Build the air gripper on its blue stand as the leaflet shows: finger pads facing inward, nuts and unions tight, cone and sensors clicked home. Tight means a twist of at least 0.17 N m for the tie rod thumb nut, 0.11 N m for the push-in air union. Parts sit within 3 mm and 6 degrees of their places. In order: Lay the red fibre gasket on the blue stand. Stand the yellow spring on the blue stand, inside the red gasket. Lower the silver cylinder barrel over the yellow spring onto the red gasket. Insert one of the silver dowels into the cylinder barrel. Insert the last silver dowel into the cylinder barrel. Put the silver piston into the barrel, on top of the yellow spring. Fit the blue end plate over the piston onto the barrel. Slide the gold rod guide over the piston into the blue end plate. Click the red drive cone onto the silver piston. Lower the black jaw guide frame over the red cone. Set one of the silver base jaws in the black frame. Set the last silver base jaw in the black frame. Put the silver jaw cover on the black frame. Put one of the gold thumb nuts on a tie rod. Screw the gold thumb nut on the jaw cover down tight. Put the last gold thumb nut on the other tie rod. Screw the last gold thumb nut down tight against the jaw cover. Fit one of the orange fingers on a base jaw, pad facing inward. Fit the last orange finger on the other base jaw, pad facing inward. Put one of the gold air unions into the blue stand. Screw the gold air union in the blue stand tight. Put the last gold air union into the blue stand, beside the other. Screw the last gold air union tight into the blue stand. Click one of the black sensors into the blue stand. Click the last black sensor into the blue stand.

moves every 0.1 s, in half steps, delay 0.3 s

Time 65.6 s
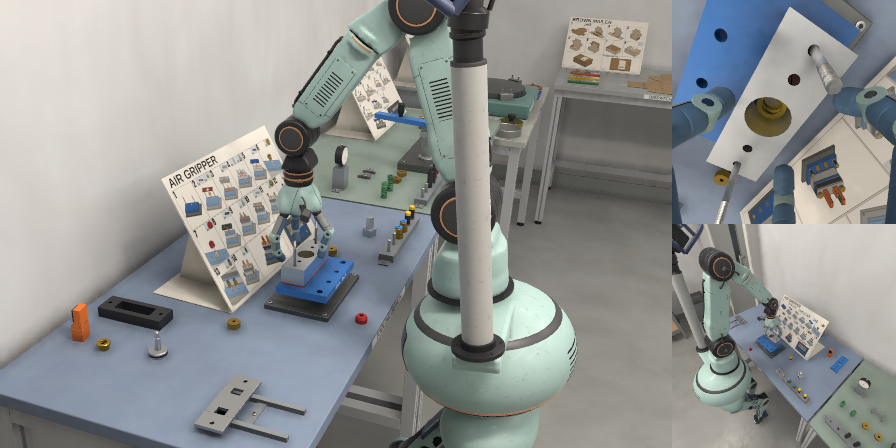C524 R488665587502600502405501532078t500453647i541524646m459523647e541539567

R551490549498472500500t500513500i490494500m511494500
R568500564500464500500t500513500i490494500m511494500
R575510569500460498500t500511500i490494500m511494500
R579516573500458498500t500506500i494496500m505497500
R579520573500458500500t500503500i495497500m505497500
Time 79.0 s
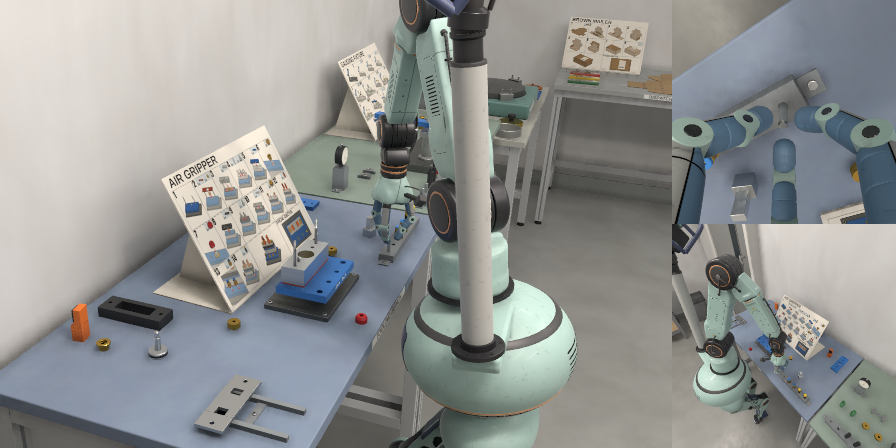C524 R538678629500600500401500483020t500482646i515509646m484509647e547541585

Rt500505500i497498500m504497500
hold
Rt500505500i496498500m504497500
Rt500505500i496498500m505497500
Rt500505500i496498500m505498500
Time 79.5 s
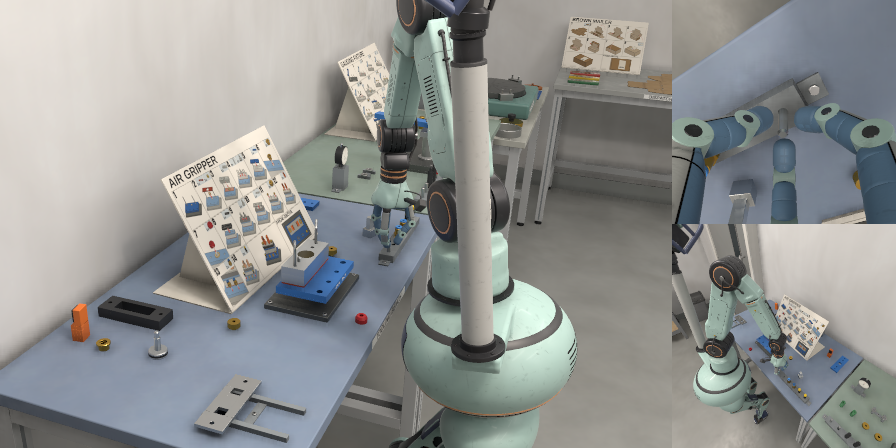C524 R538680629500600500401500483018t500483646i515509646m485509647e546542587

Rt500505500i496498500m505497500
Rt500501500i500499500m501499499
Rt500504498i495497497m506496496
Rt500508495i489494493m511494492
Rt500511494i486492491m514492491
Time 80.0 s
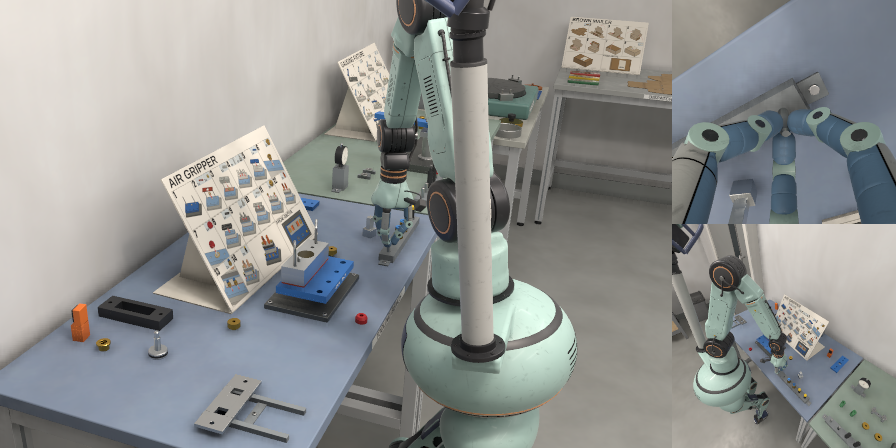C524 R538680629500600500401500483005t500491647i510506647m491506648e546542587

Rt500510494
hold
hold
R500488500t500509495
R500476500
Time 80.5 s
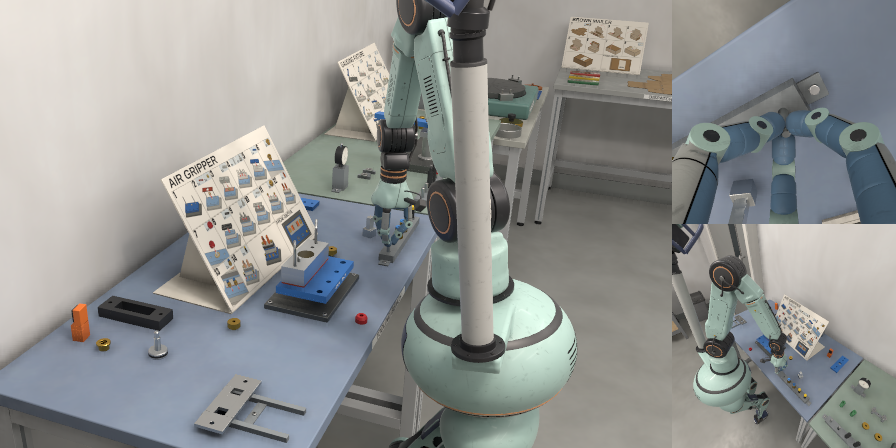C524 R538680629500600500401500483003t500492646i509505646m492505646e546542587

R500472500
R498472498
R487464491
R473454480
R458444467
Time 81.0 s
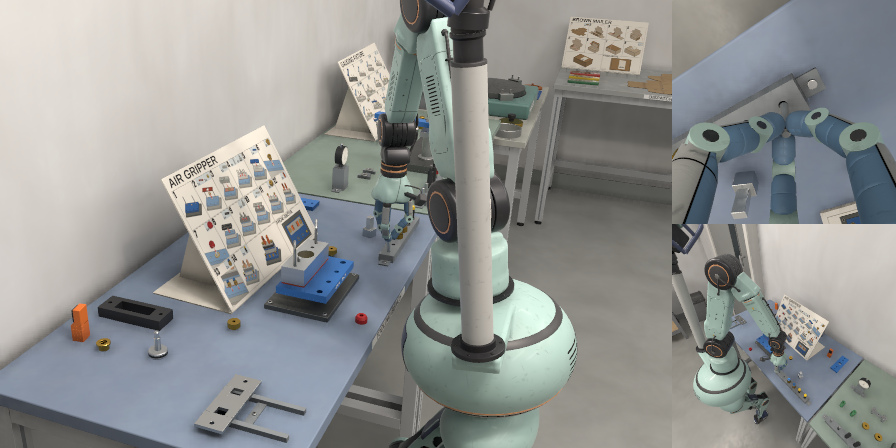C524 R538676629500600500401500483003t500492646i509505646m492505646e548541583

R445438458
R437438452
R435440450
R434442448498500502500
R432444448
